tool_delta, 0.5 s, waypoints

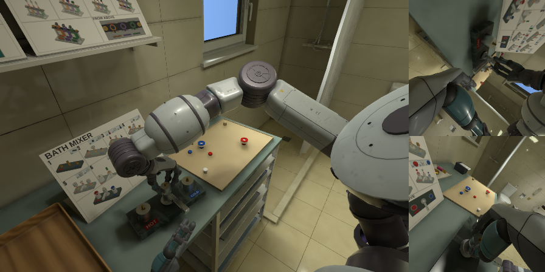R -156 587 541, 0 100 0, 66 0 75, 28, tips 22 33 154, 34 78 155, 9 84 155. L -60 532 334, 51 -52 68, 4 -78 -63, 119, tips 21 14 152, 30 -130 154, 6 -130 154. Base. Camera 1504, -1 56 83, 100 1 0

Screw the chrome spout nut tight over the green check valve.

R497498501500499419511t499493499i500509500m500507500 L500500500t500500500 B500500500
